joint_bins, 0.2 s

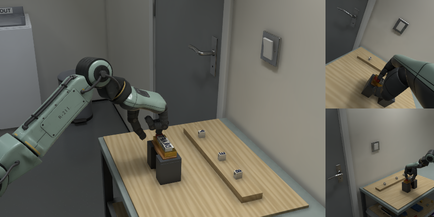R joints -21 -3 125 -14 -79 25, 539 149 126, 14 10 -98, 99 -9 14, 14, tips 20 33 149, 20 80 150, 8 53 90, -14 48 80. Torso joints 695. Base. Camera 151 -805 676, 37 83 -42, 91 -40 1

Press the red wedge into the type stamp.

128 127 127 128 130 128 32 128 128 128 128 128 128 128 128 128 128 128 128 128 128 128 128
